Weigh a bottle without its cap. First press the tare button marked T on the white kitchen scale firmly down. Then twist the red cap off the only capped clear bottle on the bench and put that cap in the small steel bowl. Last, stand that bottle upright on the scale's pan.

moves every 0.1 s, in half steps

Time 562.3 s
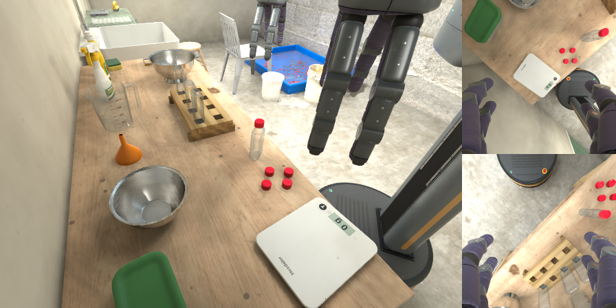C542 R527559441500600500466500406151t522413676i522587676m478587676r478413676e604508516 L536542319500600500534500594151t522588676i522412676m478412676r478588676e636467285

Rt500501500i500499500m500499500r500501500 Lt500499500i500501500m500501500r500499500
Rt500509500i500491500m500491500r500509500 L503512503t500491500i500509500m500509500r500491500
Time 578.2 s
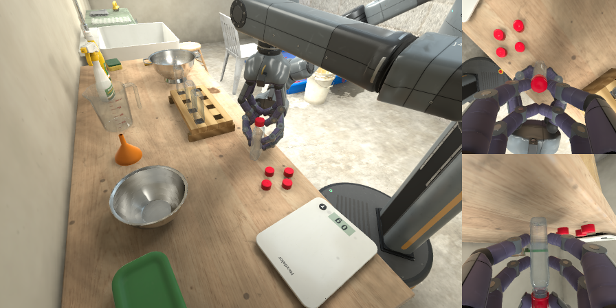C542 R521613388466547418592500462024t522478675i522522675m478522675r478478675e622558513 L521593392500600500402500521021t522520675i522480676m478494671r478507671e581532305

L480498502500404500500
L481498497500404500500
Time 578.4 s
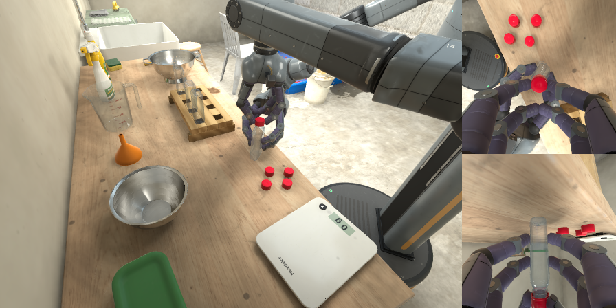C542 R521613388466547419592500462024t522478675i522522675m478522675r478478675e621558513 L519593392500600500401500484021t521520675i522480676m478494671r478508671e581533306

L482498493500404500500
L485498490500404500500
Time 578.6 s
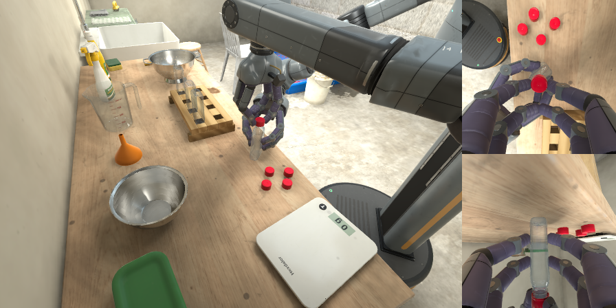C542 R521613388466547418592500462024t522478675i522522675m478522675r478478675e621558513 L517593392500600501414501449021t521520675i522480676m478494671r478508671e580534307

L486498488499404502500
L489498485499404502500
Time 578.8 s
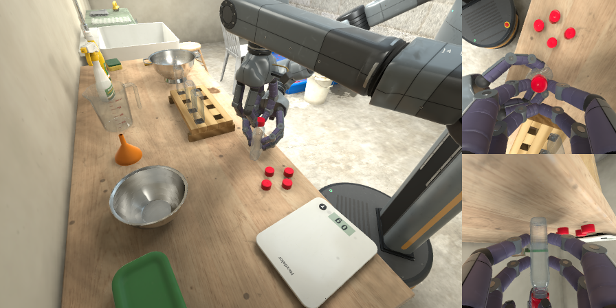C542 R521613388466547419592500462024t522478675i522522675m478522675r478478675e621558513 L515593390500600500438500421021t521520675i522480676m478494671r478508671e581534307

L493496484500404500500
L494494482498404499500
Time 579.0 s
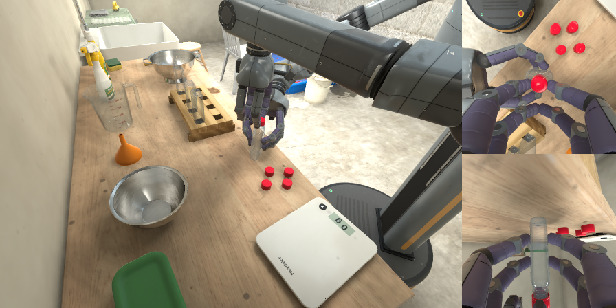C542 R521613388466547418592500462024t522479675i522522675m478522675r478478675e622558513 L515593388500600500471500404021t521520675i522480676m478494671r478508671e581535306

L497492482498408499500
L501494483500420500500
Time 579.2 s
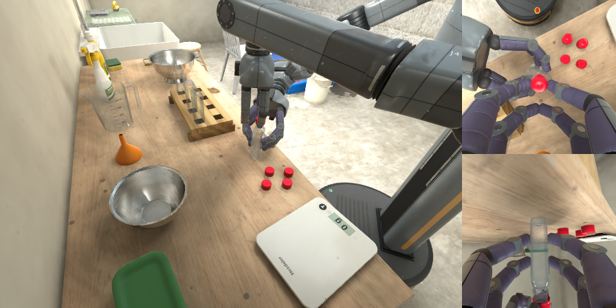C542 R521613388466547419592500462024t522479675i522522675m478522675r478478675e622558513 L514592386500600500505500400021t522520675i522480676m478494671r478508671e582535306

L503492487500436500500
L502494494500464500500
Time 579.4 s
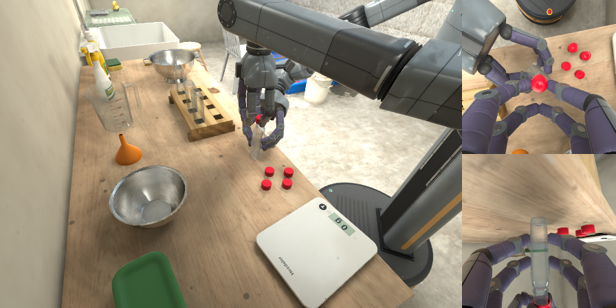C542 R521613388466547418592500462024t522479675i522522675m478522675r478478675e622558513 L515591385500600500523500403021t522520675i522480676m478494671r478508671e583534304

L501498498500488500500
hold
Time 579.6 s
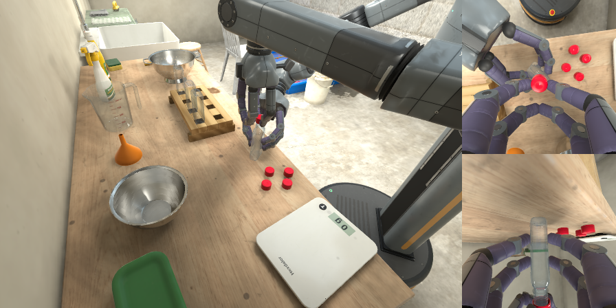C542 R521613388466547419592500462024t522479675i522522675m478522675r478478675e622558513 L515591385500600500528500404021t522520675i522480676m478494671r478508671e583534304

hold
L500480500
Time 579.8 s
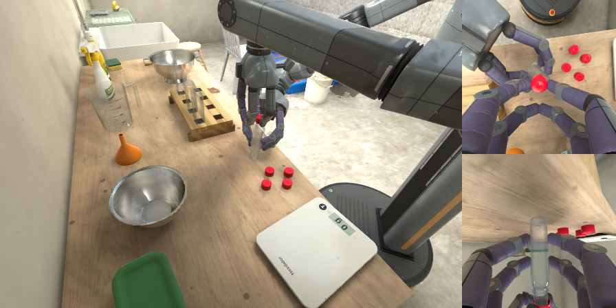C542 R521613388466547418592500462024t522479675i522522675m478522675r478479675e622558513 L515591385500600500528500404021t522520675i522480676m478494671r478508671e583534304

L497458497
L479442482499502502500
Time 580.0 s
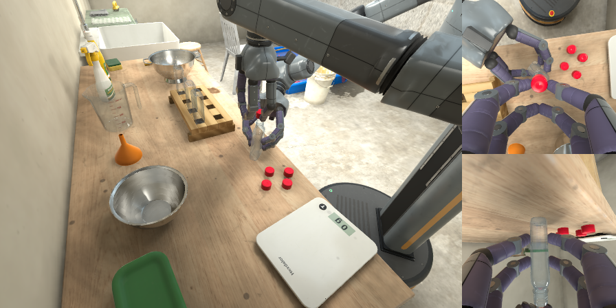C542 R521613388466547418592500462024t522479675i522522675m478522675r478478675e622558513 L514586384500600500528500404021t522520675i522480676m478494671r478508671e583533304

L457438464499502504500
L432464441499504507500
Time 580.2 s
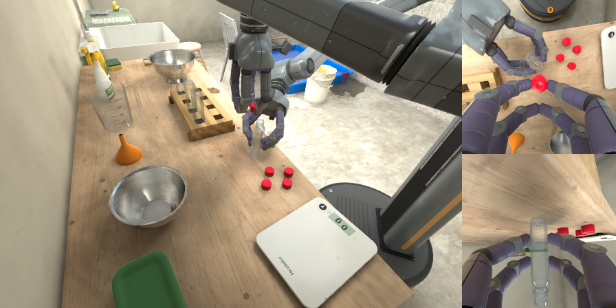C542 R521613388466547418592500462024t522479675i522522675m478522675r478478675e622558513 L508578379497600500527501404021t522520675i522480676m478494671r478508671e582531304

L414496422498506512500
L405510415497506513500
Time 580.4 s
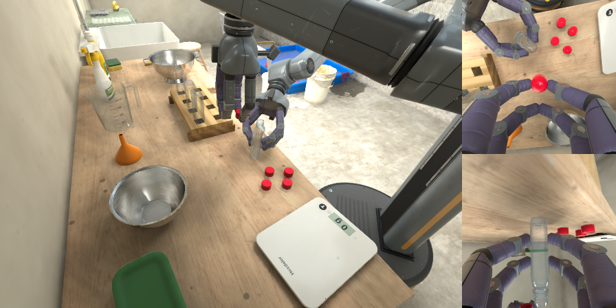C542 R521613388466547418592500462024t522479675i522522675m478522675r478478675e622558513 L497579370493600499525501403021t522520675i522480676m478494671r478508671e582530303

L405510415497506513500
L405510417497506513500
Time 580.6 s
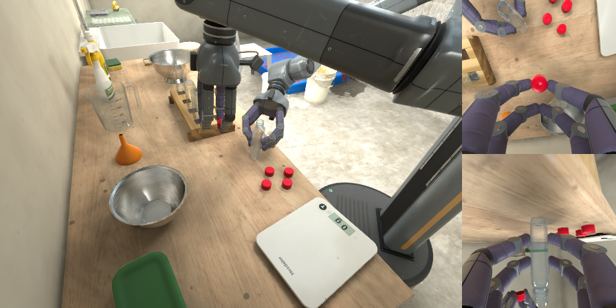C542 R521613388466547419592500461024t522479675i522522675m478522675r478478675e622558513 L486580360489599499522501403021t522520675i522480676m478494671r478508671e582529303

L405512417497506513500
L405518417496506515500
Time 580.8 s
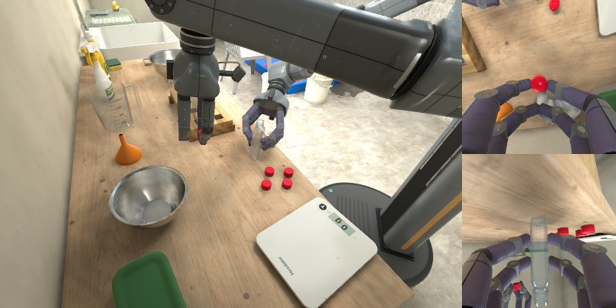C542 R521613388466547418592500461024t522479675i522522675m478522675r478478675e622558513 L476581351485599498520501402021t522520675i522480676m478494671r478508671e580529305

L408528417496506515500
L414542425497506513500
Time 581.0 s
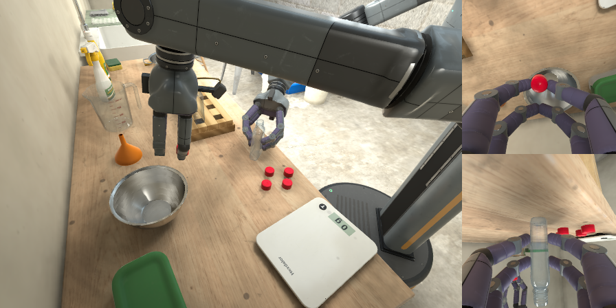C542 R521613388466547419592500461024t522479675i522522675m478522675r478478675e622558513 L466585342481598498518501402021t522520675i522480676m478494671r478508671e578529307

L425554434495504512500
L445552454
